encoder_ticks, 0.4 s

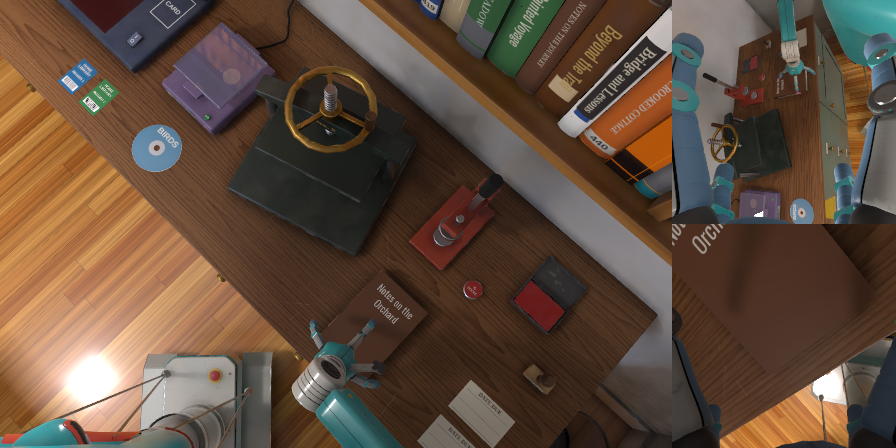R joints -21 73 -20 133 29 -73 -87, 240 -462 90, 24 -24 -94, -67 66 -34, 126, tips 0 -88 113, 88 0 114, 0 88 113, -88 0 113. L joints 95 38 -19 85 -51 94 -101, 326 48 716, -31 -78 -55, -95 30 10, 126, tips 0 73 123, 73 0 123, 0 -73 123, -73 0 123. Torso joints 631. Camera 240 -439 1285, 22 -1 -97, -2 -100 0
1810,2877,1822,3558,2380,1214,1056,126,0,-88,113,88,0,114,0,88,113,-88,0,113,3125,2482,1835,3020,1469,3117,903,126,0,73,123,73,0,123,0,-73,123,-73,0,123,631

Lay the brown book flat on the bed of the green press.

1850,2817,1768,3430,2408,1277,981,126,0,-76,121,75,0,122,0,76,121,-76,0,121,3125,2482,1835,3021,1469,3116,902,126,0,73,123,73,0,123,0,-73,123,-73,0,123,632
